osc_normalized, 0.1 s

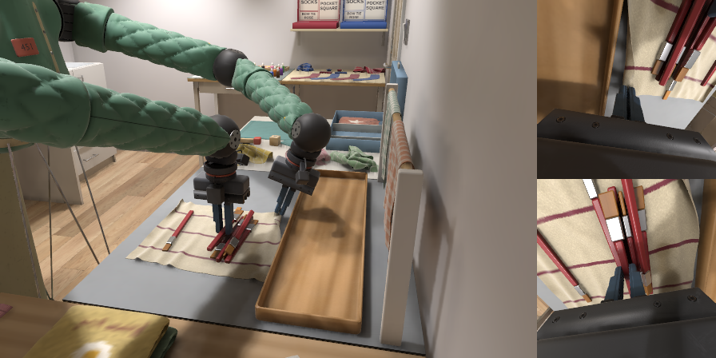R 676 -241 37, 0 0 -100, 99 -16 0, 11. L 790 -115 27, -34 3 -94, -94 10 34, 2. Base. Camera 875 -1063 494, -11 92 -38, 99 12 -1

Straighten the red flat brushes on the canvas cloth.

[-0.001, 0.000, -0.018, 0.000, 0.000, 0.000, 0.83, 0.000, 0.000, 0.000, 0.000, 0.000, 0.000, 0.90, 0.000, 0.000, 0.000]
